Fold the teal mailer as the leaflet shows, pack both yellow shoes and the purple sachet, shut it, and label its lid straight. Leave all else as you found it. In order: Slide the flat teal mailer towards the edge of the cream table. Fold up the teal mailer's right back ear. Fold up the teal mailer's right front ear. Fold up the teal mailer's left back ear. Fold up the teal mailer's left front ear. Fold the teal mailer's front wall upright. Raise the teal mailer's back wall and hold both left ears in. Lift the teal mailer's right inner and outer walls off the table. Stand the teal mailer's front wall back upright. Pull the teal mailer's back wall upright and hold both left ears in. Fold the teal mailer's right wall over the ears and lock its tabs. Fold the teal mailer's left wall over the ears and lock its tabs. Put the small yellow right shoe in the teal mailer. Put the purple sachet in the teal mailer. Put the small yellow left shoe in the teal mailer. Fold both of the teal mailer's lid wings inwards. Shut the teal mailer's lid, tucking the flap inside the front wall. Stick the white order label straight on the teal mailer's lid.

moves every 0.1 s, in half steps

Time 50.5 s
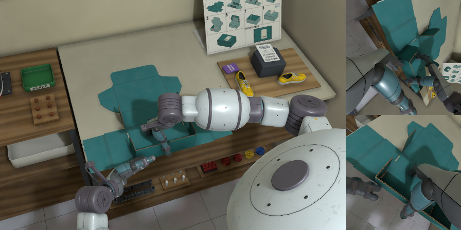C553 R505787425519591462461543582119t504521655i530659631m506662631e621725422 L492773402584496554522412459119t521514652i534368653m506370654e463791254

Rt503524499 Li497501500
Li496503501
hold
Li499503501m500501500
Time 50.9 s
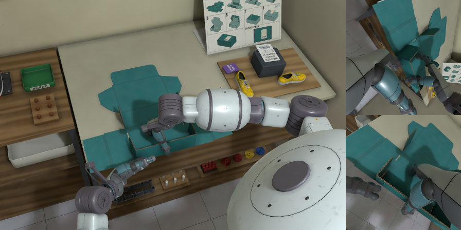C553 R505787424518591462461542582110t504531655i530659631m506664630e621725422 L492773402584496554523412458119t521514652i530370653m506370654e463791254

L479500491t500496501i500508501m500504500
L451494468t500493501i500511501m500508500
L433488467501502504500t500491501i500511500m500510500
L427484484505504507500t500490500i500510500m500510500
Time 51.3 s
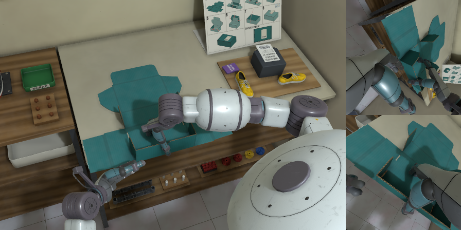C553 R505787424518591462461542582110t504532655i530659631m506664630e621725422 L482771396584497554524413457104t522505653i530383655m506379654e458788248

L428480518512506513500t500490500i500510500m500510500
L427478549516510519500t500489500i500510500m500511500
L429482571518510523500t500489500i500511500m500511500
L435488584519508525500t500489500i500510500m500511500
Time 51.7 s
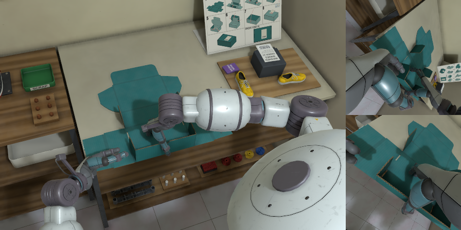C553 R505787424518591462461542582108t505533655i530659631m506664630e621725422 L467766406588503548533423445077t522492653i530397655m506392654e447784256

L447498594516504524500t500489500i500505500m500511500e478498584
L459510602514498520500t500496500i500504500m500505500
L471522611513494516500t500496500i500502500m500504500
L479530616512492514500t500501500i500501500m500501500
